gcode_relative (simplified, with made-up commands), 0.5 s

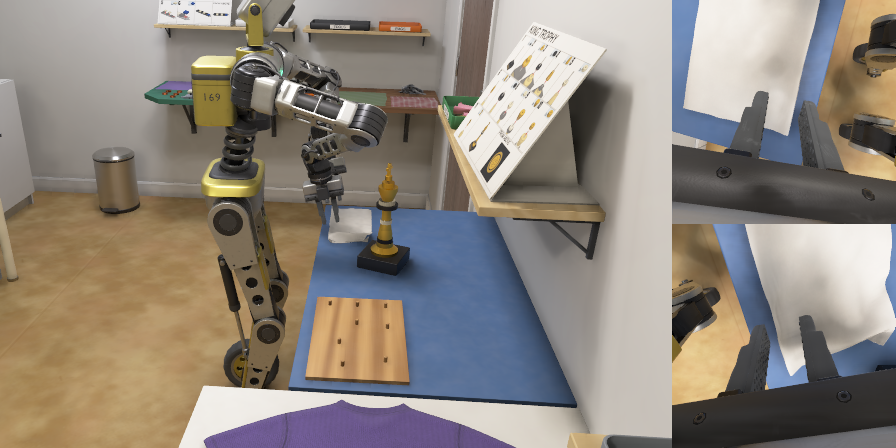R 254 -86 45, 22 -2 -97, 97 -6 23, 28. L 266 67 49, 19 -42 -89, -97 6 -23, 28. Base. Camera 204 -1715 751, 4 91 -41, 100 -3 2

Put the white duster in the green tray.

T1 G91 G1 X16.0 Y2.0 Z37.5 A2.1 B5.5 C-13.3 S44.8
T2 G91 G1 X20.8 Y46.7 Z57.0 A1.1 B6.7 C11.9 S39.4
